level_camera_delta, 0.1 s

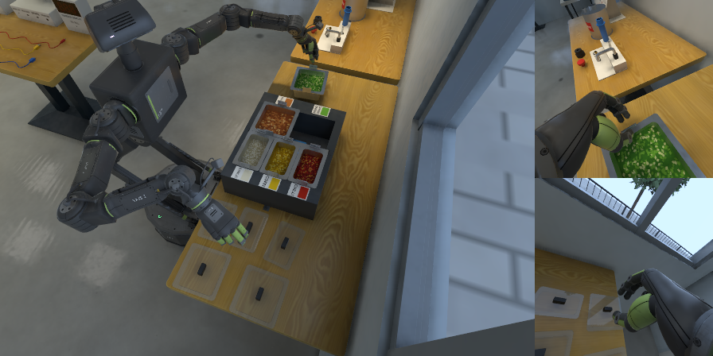R -93 813 336, 25 96 -8, 69 -24 -68, 30, tips 15 24 124, 24 69 125, 6 69 125, -10 40 66, -22 39 60. L 220 955 1306, 27 91 -31, -37 -20 -91, 20, tips 16 -31 123, 23 -66 125, 7 -66 124, -10 -40 65, -21 -39 58. Base. Camera 1065, -1 84 54, 100 1 0

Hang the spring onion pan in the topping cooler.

R500500500500500500499t500500500i500500500m500500500r500500500l500500500 L500511499499500500509t499506501i500497501m500496501r500500501l500500501 B500500500
